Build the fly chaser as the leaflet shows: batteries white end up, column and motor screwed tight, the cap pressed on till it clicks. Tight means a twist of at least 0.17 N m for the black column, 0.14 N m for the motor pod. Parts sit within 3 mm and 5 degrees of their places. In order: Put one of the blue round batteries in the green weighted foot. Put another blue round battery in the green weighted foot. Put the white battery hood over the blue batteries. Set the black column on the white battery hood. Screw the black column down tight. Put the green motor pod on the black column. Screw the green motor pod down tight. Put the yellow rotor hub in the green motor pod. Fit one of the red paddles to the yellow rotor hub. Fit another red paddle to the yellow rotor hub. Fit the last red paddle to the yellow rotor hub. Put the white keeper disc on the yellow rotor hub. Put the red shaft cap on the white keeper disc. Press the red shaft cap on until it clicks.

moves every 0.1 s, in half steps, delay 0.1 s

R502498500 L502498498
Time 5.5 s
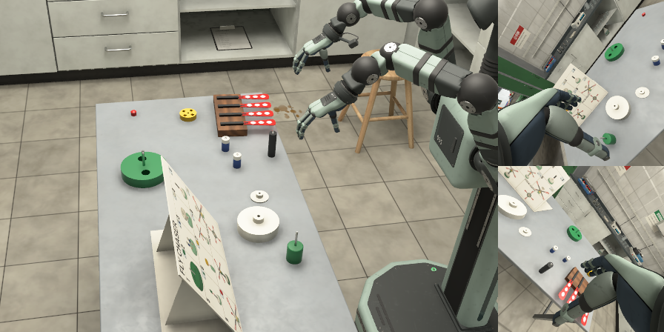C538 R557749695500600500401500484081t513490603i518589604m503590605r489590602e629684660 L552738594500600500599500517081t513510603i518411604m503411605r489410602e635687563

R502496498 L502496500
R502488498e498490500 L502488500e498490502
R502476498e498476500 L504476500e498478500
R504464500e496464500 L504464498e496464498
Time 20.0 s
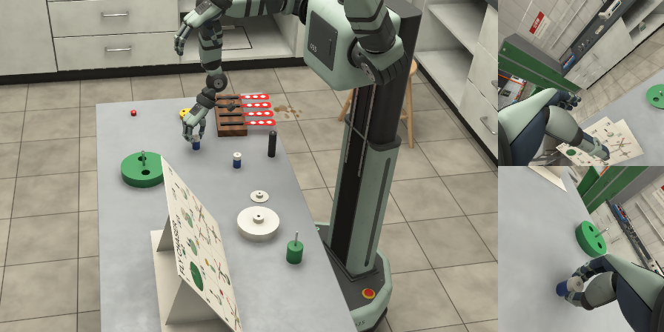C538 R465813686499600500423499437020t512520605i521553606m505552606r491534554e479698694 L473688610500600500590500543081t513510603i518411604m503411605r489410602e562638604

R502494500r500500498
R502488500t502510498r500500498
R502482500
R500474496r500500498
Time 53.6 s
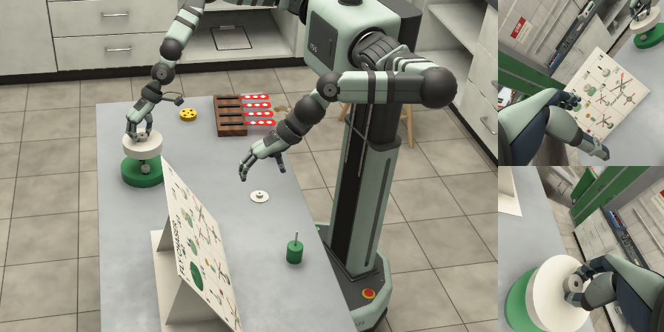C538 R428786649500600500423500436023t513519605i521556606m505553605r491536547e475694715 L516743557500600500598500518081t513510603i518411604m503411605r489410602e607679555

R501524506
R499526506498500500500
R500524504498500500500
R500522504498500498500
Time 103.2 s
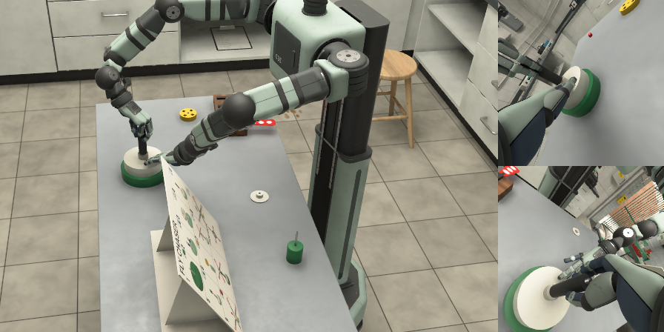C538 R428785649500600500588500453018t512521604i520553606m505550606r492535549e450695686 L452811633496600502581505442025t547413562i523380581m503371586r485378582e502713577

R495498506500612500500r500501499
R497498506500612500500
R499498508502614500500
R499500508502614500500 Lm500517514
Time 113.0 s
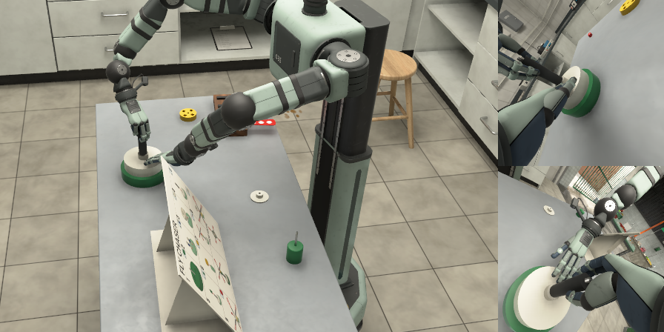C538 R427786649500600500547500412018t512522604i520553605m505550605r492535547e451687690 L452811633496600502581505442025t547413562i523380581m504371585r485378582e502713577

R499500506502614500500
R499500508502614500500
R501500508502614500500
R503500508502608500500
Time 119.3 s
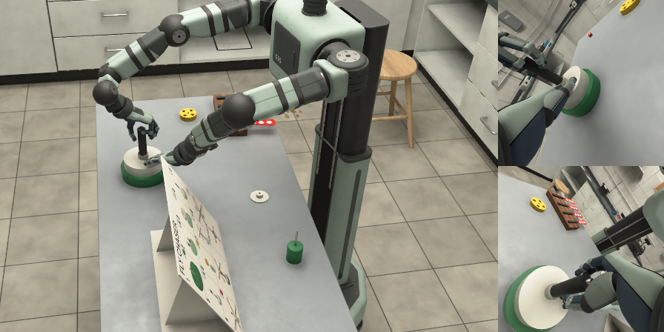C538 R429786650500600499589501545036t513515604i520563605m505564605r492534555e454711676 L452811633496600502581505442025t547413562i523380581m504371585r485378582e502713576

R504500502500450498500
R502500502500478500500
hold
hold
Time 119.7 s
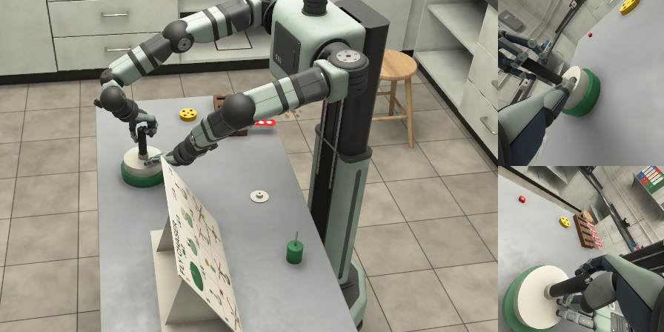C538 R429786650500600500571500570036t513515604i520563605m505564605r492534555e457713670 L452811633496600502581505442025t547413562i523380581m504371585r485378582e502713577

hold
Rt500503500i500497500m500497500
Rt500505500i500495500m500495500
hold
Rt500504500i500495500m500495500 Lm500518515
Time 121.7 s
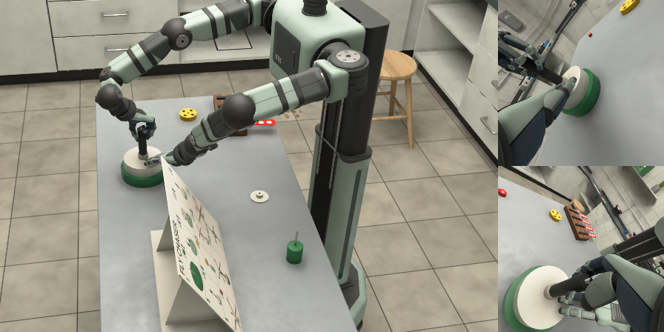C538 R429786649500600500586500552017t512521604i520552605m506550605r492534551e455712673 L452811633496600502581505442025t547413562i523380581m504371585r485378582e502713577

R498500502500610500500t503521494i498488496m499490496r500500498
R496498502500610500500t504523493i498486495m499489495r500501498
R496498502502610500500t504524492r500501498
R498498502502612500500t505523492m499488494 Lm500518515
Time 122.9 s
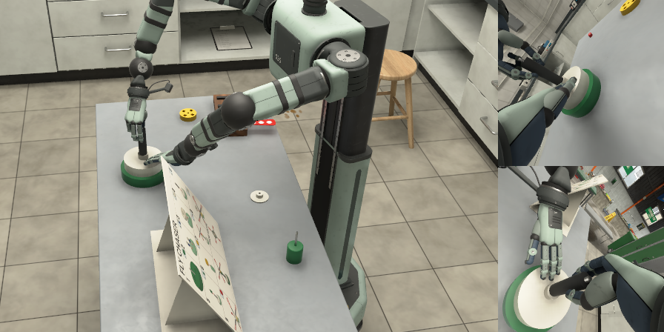C538 R427786650500600500475500403016t514523604i520553606m505549604r492537547e453677694 L452811634496600502581505442025t547413562i523380581m504372586r485378582e502713576

R505500507502602498500 Lm500516515
R507500507502598498500i497482493m500491496
R508502505502594498500
R508502505502594500500 Lm499516514
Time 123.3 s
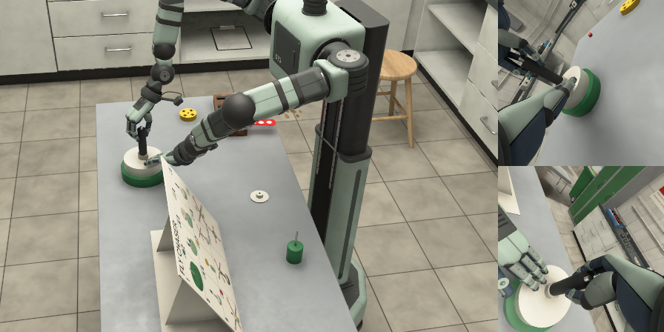C538 R427786651500600500422500438016t515523604i520554606m505549604r492537547e457672687 L452811633496600502581505442025t547413562i523380581m504371586r485378582e502713576

R508502505502598500500 Lm499517515
R506502503502600500500
R506502503502596500500 Lm499516514
R506502503500586500500
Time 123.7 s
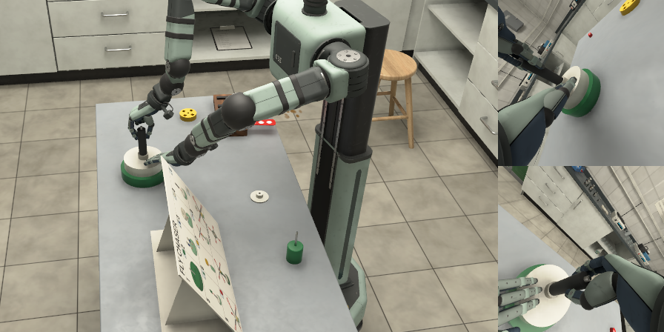C538 R428786651500600500401500510016t515523604i521553606m506548605r492537547e462675671 L452811633496600502581505442025t547413562i523380581m504371586r485378582e502713577

R504500502500574500500
R504500502500562498500t501523492m499492497
R504502502500556498500t501518494i496486495m499495498
R504502502500552500500t501515495i496487495m499496498 Lm500517514
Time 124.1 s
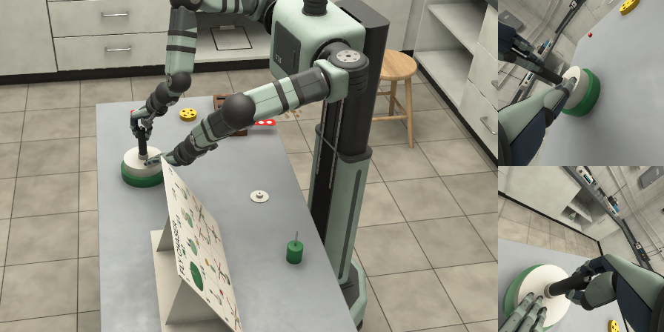C538 R428786651500600500420500560016t513522604i521553606m506549605r492537547e463681664 L452811633496600502581505442025t547413562i523380581m504371585r485378582e502713577

R504500502500550500500t503518494i496486495m500494497
R504500502500550500500t504521493i497484494m500494497
R504500500500552498500t506523492m500493497 Lm499517515
R502500500500552498500t507521493m500495498 Lm499518515
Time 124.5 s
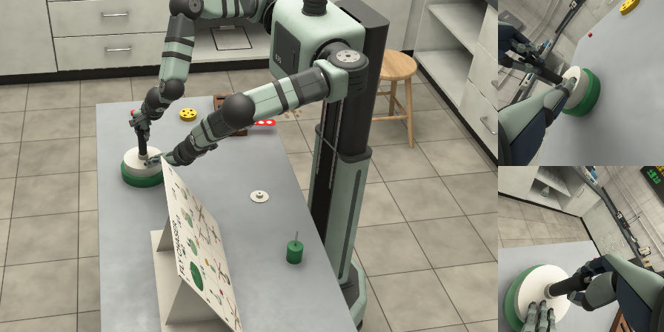C538 R429786651500600500448500586015t510523604i519552605m505547604r492537547e464686661 L452811633496600502581505442025t547413562i523380581m504371585r485378582e502713577

R500500500500544500500t507516495i498487495m500499500
R500500500500532500500t508519494i498485494m500498499
R498500500500516500500t509521493i498484494m500497499e507514487 Lm500518516
R498498500500506500500t509522492
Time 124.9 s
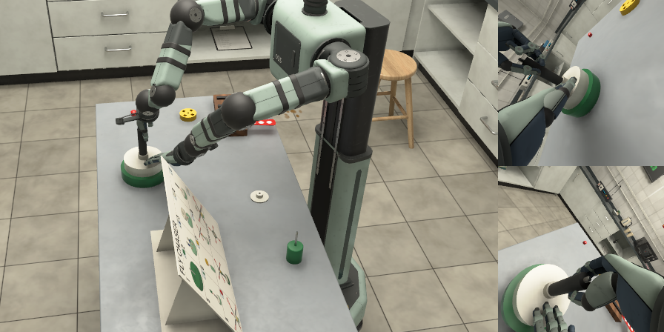C538 R429786651500600500475500597013t509524603i519552605m505546604r492537547e464692659 L452811633496600502581505442025t547413562i523380581m503371585r485378582e501713577

R498498500t510522492i497484493
Rt510521492i496483493
hold
hold
Rt507513496i499489496m500498499 L509510495m500518515
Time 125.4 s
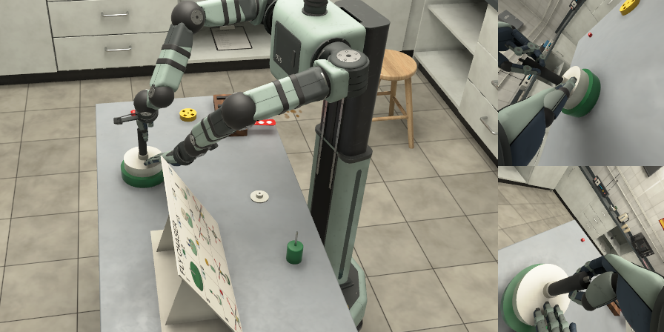C538 R430786651500600500481500598011t509525603i519552605m505545604r492537547e465692658 L452811633496600502581505442025t547413562i523380581m504371586r485378582e502713577

Rt501502500i501498500m500499500 L509504495
Rt500499500i501500500m500501500 L506490497
R498496500i500501500 L509476495
R498490500t501500500i500501500m500502500 L507460493
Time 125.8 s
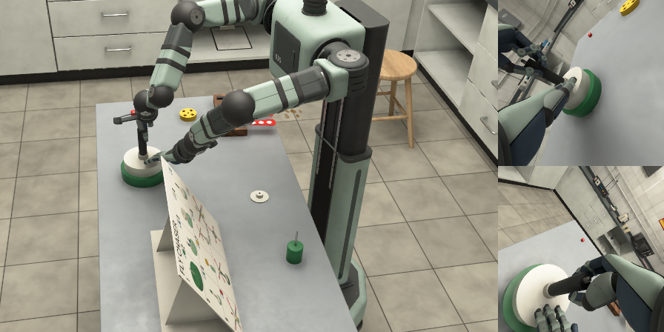C538 R429786651501600500481500598014t507523604i521553606m505546604r492537547e465692658 L452809633497600501581503442022t547413562i523380581m504377592r485378582e501711577

R498482500t501500500i500501500m500502500 L503448488496498496500m500508506
R500466502t501496500i500504500m500504500 L500436480498494498500m500494496
R500450502t504492500i499508499m500512500r500498503 L499428470500490498500m500485488
R499438506500496502500t505488500i499510499m500518499r500497505 L496424457500486498500e523444464
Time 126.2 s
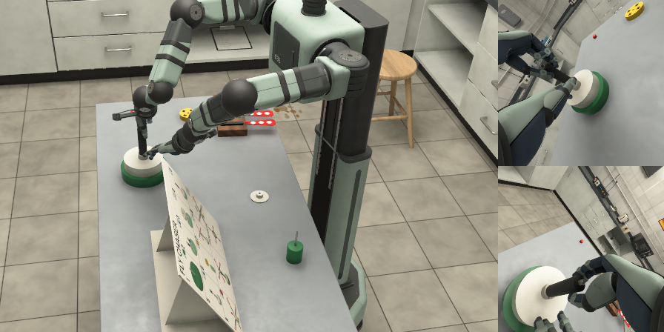C538 R429781651500600500480500598020t508520604i521556606m505550604r492537547e465689658 L453798630499600500583501444019t547413562i523380581m504384597r485378582e502702574

R501434512500490500500t504488501i499511500m500517501r500498506e515438507 L493420445500484498500m500491491
R497436530500480500500t502489500i500511500m500513500r500499505e512428521 L492416437500482500500m500496495
R494442548500470500500t501490500i500511500m500510501r500500504 L492416435500482500500
R486452569500458500500t500492500i500509500m500509500 L494418435500480500500
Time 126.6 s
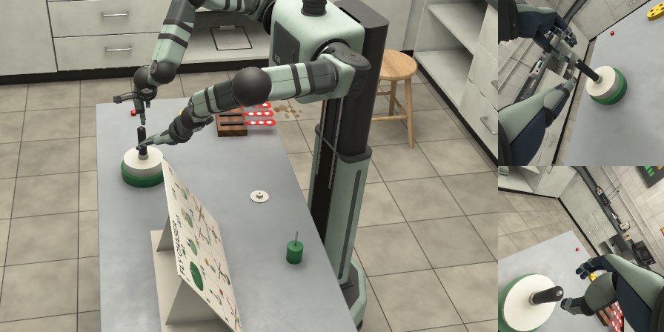C538 R428768655500600500471500596050t512507604i520569605m505569605r492534553e467676662 L451781618500600500589500454025t547413562i523380581m504372586r485378582e508689566

R482460587500446500500t500496500 L496422433498480500500
R481466599500436500500m500503500r500500501 L504428430498480500500
R480468605498432500500 L513434429500480500500
R480468607498430500500 L521442426500480500500
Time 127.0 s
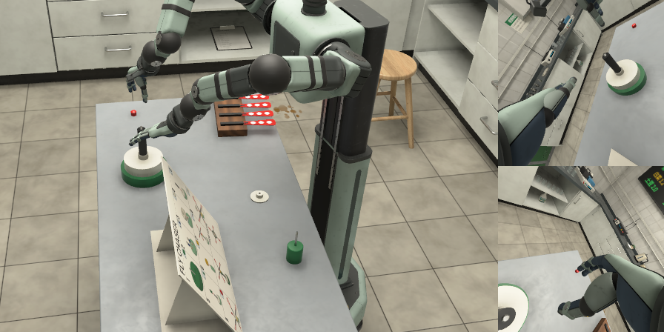C538 R424760673500600500435500576062t512502604i520576605m505577605r492534555e466660678 L451765603500600500595500468025t547413562i523380581m504371585r485378582e518677559

R480468607500430500500 L529450422500480498500e562476461
R478468604500432500500 L537456421500480498500e566484460
R479468602500432500500 L546464420498482500500
R479470600500432502500e557498672 L554470419498482500500
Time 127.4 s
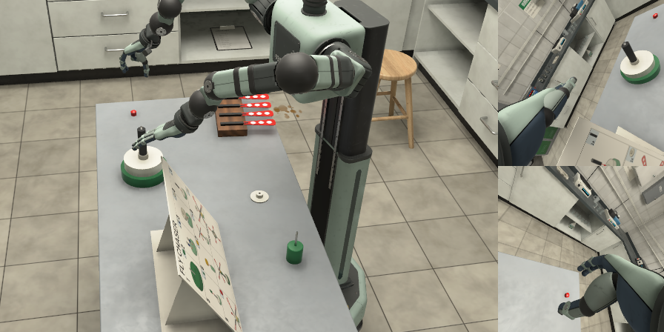C538 R419754695501600500407501536062t512502604i520576605m505577605r492534555e470650708 L457755587500600500598500482025t547413562i523380581m504371585r485378582e531671551

R481472601500432502500e567506645 L558476419500482500500
R479472598500432502500e567506605 L562478415500480500500
R479472595500434500500e549500555 L562480413500480500500
R482472585500442500500e524496520 L562480411500480500500
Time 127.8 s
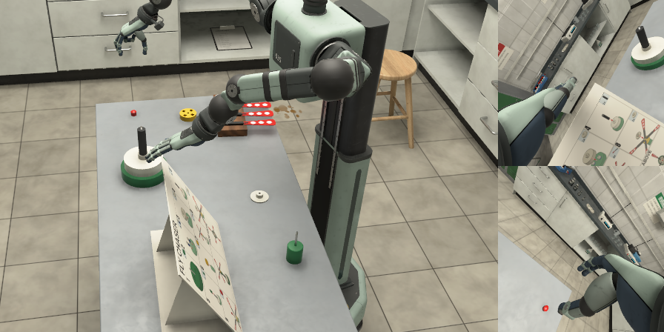C538 R415749713500600499400500495062t512502604i520576605m505577605r492534555e483650739 L467751572500600500600500494025t547413562i523380581m504371585r485378582e549670543

R486476569502452502500e507500507 L563480409500480498500
R492484547502466502500e498504504 L562480415500482498500
R497492532500480500500e494506501 L560480419498482500500
R501494516500490500500 L550482432498484500500
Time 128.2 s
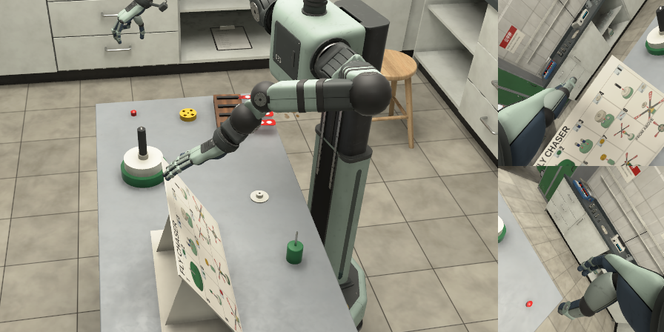C538 R411744729500600500409500459062t512502604i520576605m505577605r492534555e487650742 L482746552500600501600500509025t547413562i523380581m504371585r485378582e568675539

L541486446498486500500
L530490463
L518494478500496500500
L509496489500496498500
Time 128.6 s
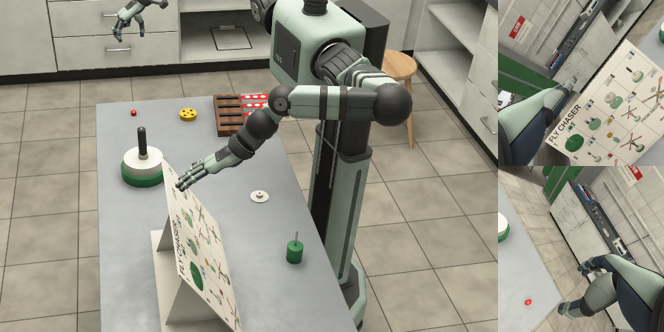C538 R411744730500600500410500456062t512502604i520576605m505577605r492534555e486650742 L489744542499600500599501517025t547413562i523380581m504371585r485378582e580681538

hold
L502498502500500500500
hold
hold
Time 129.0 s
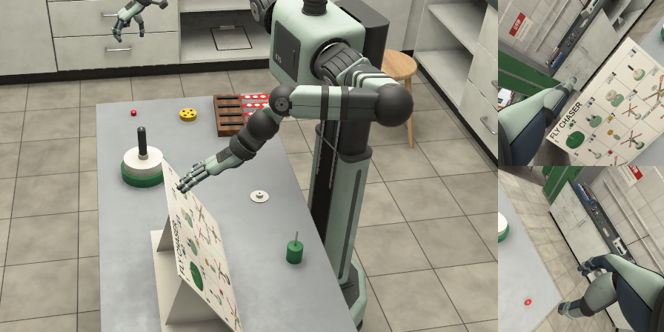C538 R411744730500600500410500456062t512502604i520576605m505577605r492534555e486650742 L490743541500600500598500518025t547413562i523380581m504371585r485378582e580681538

B498507500
B493519500
B487533499
B483545499
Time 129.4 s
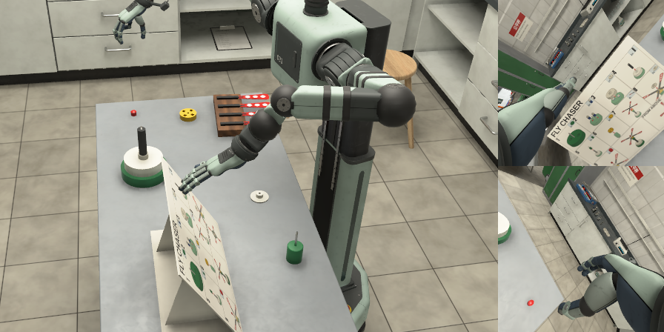C538 R413745728501600500410501457062t512502604i520576605m505577605r492534555e489650740 L492743539501600499598499518025t547413562i523380581m504371585r485378582e583681535

L515500489 B480554500
B478557500
B478556499
B481551499
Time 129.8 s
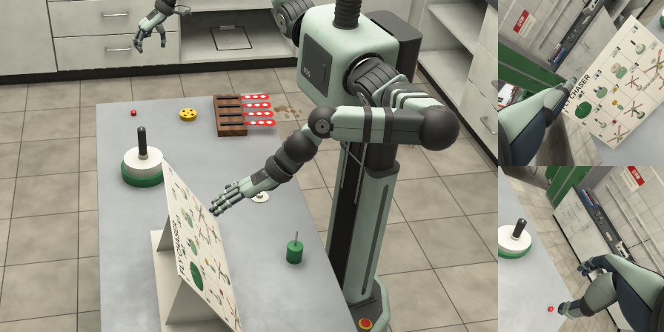C538 R433743709500600501410500457062t512502604i520576605m505577605r492534555e505650724 L511744520500600500598500518025t547413562i523380581m504371585r485378582e600682520

B485540499
B490527500
B495513500
hold
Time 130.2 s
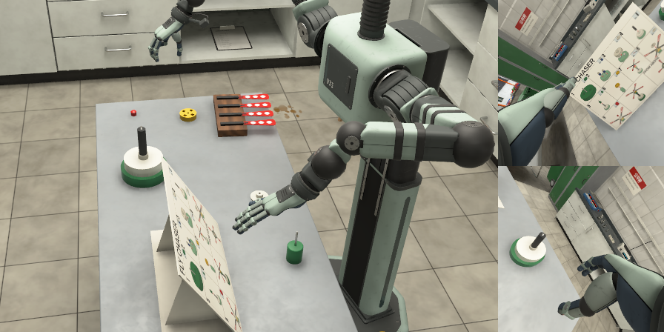C538 R444743698500600501410500457062t512502604i520576605m505577605r492534555e518651712 L523744509500600500598500518025t547413562i523380581m504371585r485378582e612681507

hold
hold
hold
hold
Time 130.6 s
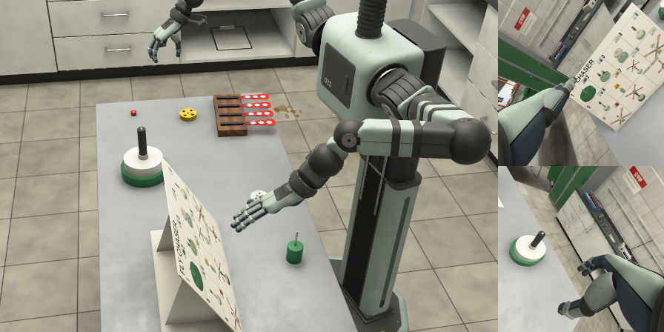C538 R443744700500600500410500457062t512502604i520576605m505577605r492534555e519651711 L521743510500600500598500518025t547413562i523380581m504371585r485378582e613681506

hold
hold
hold
hold
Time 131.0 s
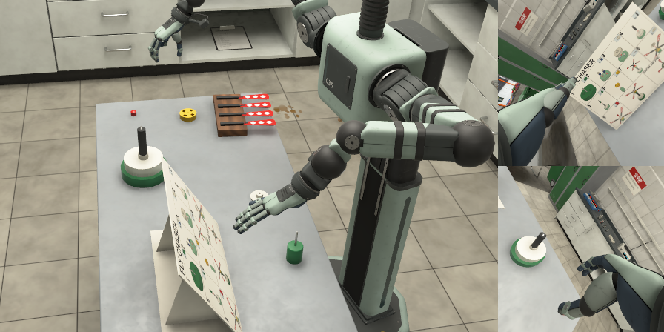C538 R444744699500600500410500457062t512502604i520576605m505577605r492534555e519650711 L522743509500600500598500518025t547413562i523380581m504371585r485378582e613681506

hold
R509500491500496500500
R518504480500492500500e493494485
R532510461500482500500e487486467
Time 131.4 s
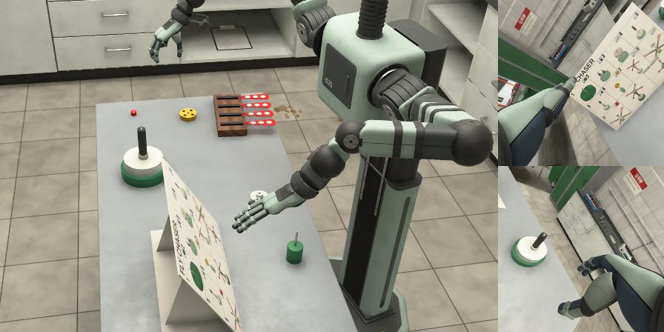C538 R444744698500600500411500455062t512502604i520576605m505577605r492534555e519650711 L522743510500600500598500518025t547413562i523380581m504371585r485378582e613681506

R545518442500474500500e480482452
R555522425500468500500e473482439
R564526417500464500500e467486427
R566526414498462500500e465494422
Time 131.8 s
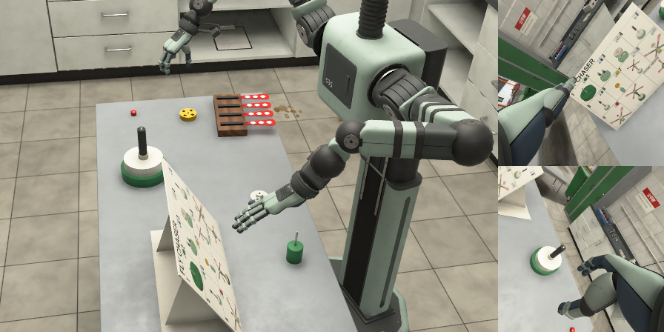C538 R454748685500600501421501439062t512502604i520576605m505577605r492534555e516647702 L522743510500600500598500518025t547413562i523380581m504371585r485378582e613681506

R566528412498462500500e471500439
R566528412498462500500e478504458
R566526414498462500500
R566526416498462500500
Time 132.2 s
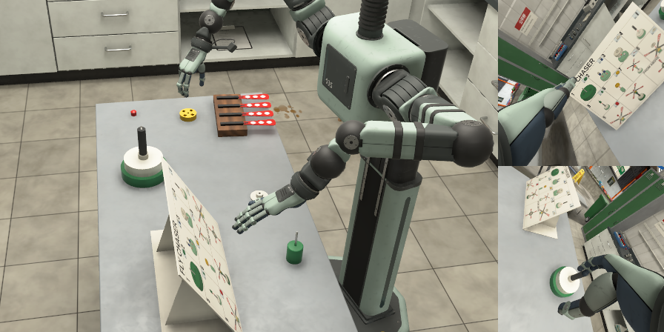C538 R467754666500600500441500419062t512502604i520576605m505577605r492534555e510646689 L522743509500600500598500518025t547413562i523380581m504371585r485378582e613681506

R566528414500460500500
R564528412500460500500
R564528412500460500500
R566526414498462500500
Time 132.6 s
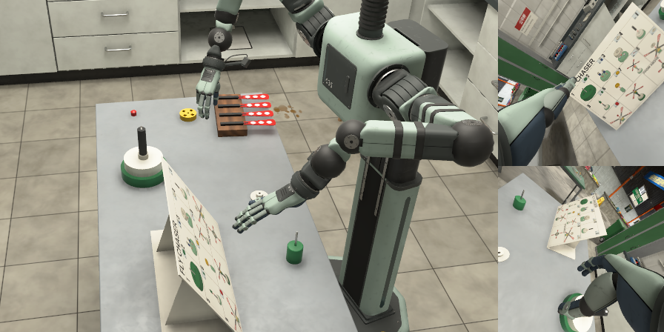C538 R481760648500600501466501406062t512502604i520576605m505577605r492534555e506648681 L522743510500600500598500518025t547413562i523380581m504371585r485378582e613681506

R568528414498462500500e475522449
R566528414498462500500e475524445
R564526413500462500500
R564526415500462500500
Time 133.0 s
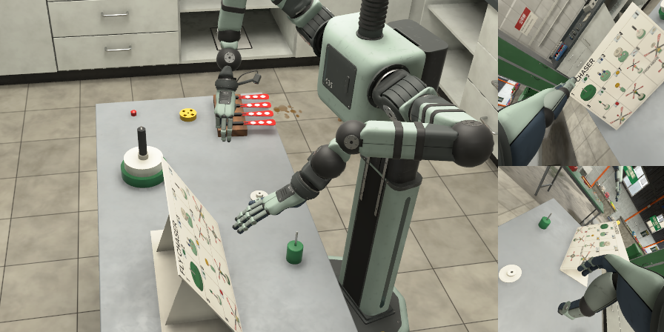C538 R495767629500600500493500400062t512502604i520576605m505577605r492534555e501652669 L522743510500600500598500518025t547413562i523380581m504371585r485378582e613681506

R566528414498462500500
R564528413498462500500
R564526413498462500500
R564526415500462500500
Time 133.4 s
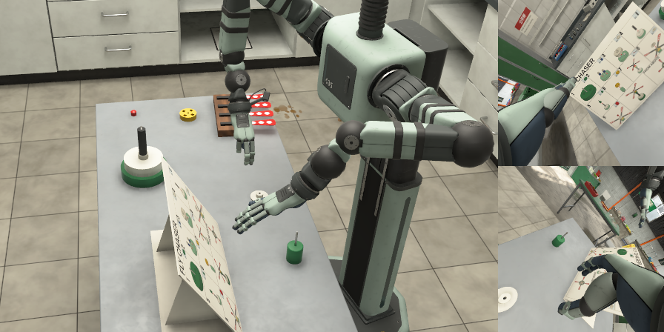C538 R508773611500600501521501402062t512502604i520576605m505577605r492534555e499658652 L522744509500600500598500518025t547413562i523380581m504371585r485378582e613681506

R566528416500462500500
R566528416498460500500
R566526416498460500500e511542443
R564528415498462500500e498550460
